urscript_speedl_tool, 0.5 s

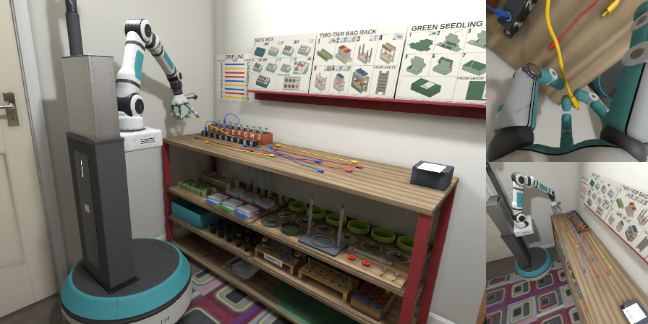R -358 262 1893, 17 98 8, -76 18 -62, 22, tips 0 -19 132, 113 -36 129, 12 15 133, -12 15 133, -113 -37 129. Base. Camera 1173, 1 27 96, 100 -2 0

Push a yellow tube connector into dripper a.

speedl(in_tool([0.012, -0.014, -0.150, 0.67, -0.09, -0.03]), a=5)
rq_move(243)
set_thumb([0.000, 0.000, 0.000])
set_index([0.000, 0.000, 0.000])
set_middle([-0.002, -0.001, -0.003])
set_ring([0.001, 0.000, -0.002])
set_little([0.000, 0.000, 0.000])
set_base([0.000, 0.000, 0.000])
